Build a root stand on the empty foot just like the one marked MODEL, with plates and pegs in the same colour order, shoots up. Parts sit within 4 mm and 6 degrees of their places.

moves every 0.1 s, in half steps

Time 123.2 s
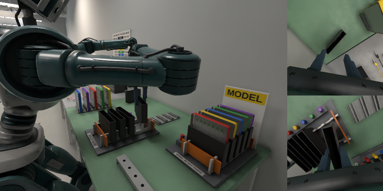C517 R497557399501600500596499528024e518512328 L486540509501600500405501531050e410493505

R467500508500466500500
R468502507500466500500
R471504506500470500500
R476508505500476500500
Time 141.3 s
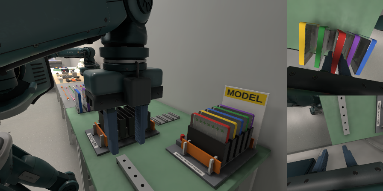C517 R492541304501600500584500554040e450510246 L422555477501600500415501447016e347502492

L530466438e549468504
L539472419e566464502
L542474411
L542472406499500502500
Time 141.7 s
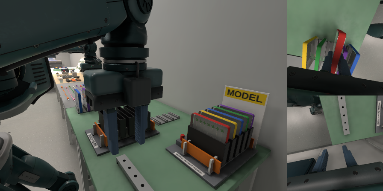C517 R492541304501600500584500554040e450510246 L430549460501600501415501447016e361495492

L542474406
L544474407
L545474406
L545474406e591462464
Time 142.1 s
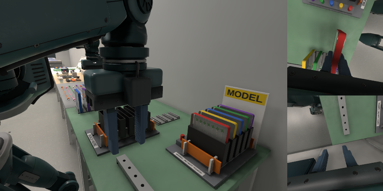C517 R492541304501600500584500554040e450510246 L439543439500600500415500447016e381487488

L544474407500498500500e587458456
L544472407e584462450
L544472407e580468443
L544474407
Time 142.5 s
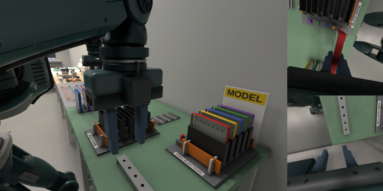C517 R492541304501600500584500554040e450509246 L448537419500600500416500446016e400479477

L544474407
L544474407
L544478407
L542492411
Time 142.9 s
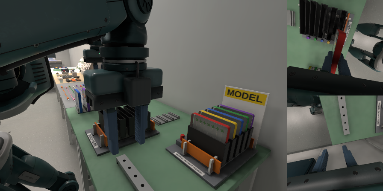C517 R492541304501600500584500554040e450509246 L458532398499600500416500446016e416475460

L538508420499498497500
L527526446e532504454
L513536475e518508478
L504524493
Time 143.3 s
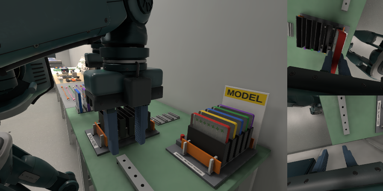C517 R492541304501600500584500554040e450509246 L463537385500600500416500446016e424475449

L500508500
hold
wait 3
L502500501
hold
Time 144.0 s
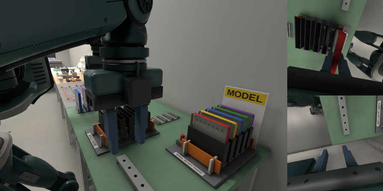C517 R492541304501600500584500554040e450509246 L464538385501600500416500446016e424476450

hold
hold
L500504500
L501510498500502500500
L501512498
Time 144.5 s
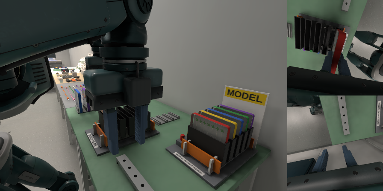C517 R492541304501600500584500554040e450509246 L464539385501600500416501446016e424477450

L500510500
L499510502
L500512500
L500508500
